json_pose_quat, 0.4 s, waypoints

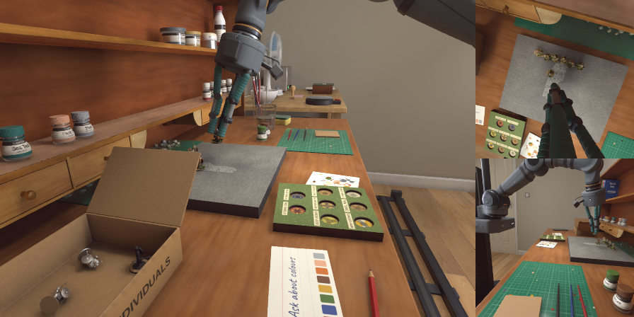R 713 -109 107, 25 25 -93, 86 -51 10, 13. Base. Camera 489 464 245, 28 -90 -32, -96 -29 -2
{"arm": {"position": [0.713, -0.109, 0.107], "rotation": [0.045, -0.850, -0.494, -0.175], "gripper": 0.013}, "base": [0.000, 0.000, 0.000]}

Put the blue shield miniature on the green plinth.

{"arm": {"position": [0.671, -0.086, 0.107], "rotation": [0.051, -0.970, -0.209, -0.116], "gripper": 0.009}}
